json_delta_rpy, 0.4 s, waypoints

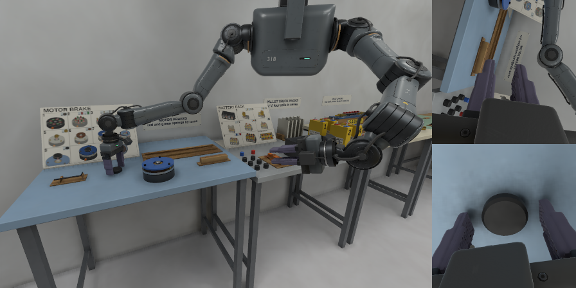R 325 -724 861, 0 0 -100, -100 -10 0, 78. L 467 -59 1024, -40 -88 -26, -10 -23 97, 23. Base. Camera 1048 -126 1238, -93 -18 -31, -19 98 0

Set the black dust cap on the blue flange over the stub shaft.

{"right": {"position": {"x": -0.2, "y": -0.4, "z": -0.8}, "grip": 0.40}, "left": {"position": {"x": 0.1, "y": -0.2, "z": 0.2}}}
